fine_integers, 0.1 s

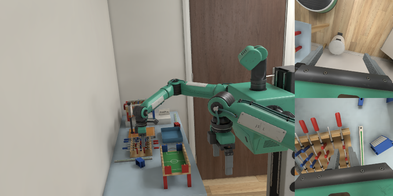R 650 -238 840, 0 -1 -100, 6 100 -1, 24. L 395 436 1072, 0 0 -100, 0 100 0, 110. Base. Camera 665 1196 1550, -4 -96 -28, -99 7 -9
65030,-23838,83985,887,31358,-90,2436,39527,43599,107153,10,-31390,25,11000,0,0,0

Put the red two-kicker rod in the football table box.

65090,-23880,81800,886,31343,37,2436,39542,43573,107157,11,-31399,13,11000,-7,17,3
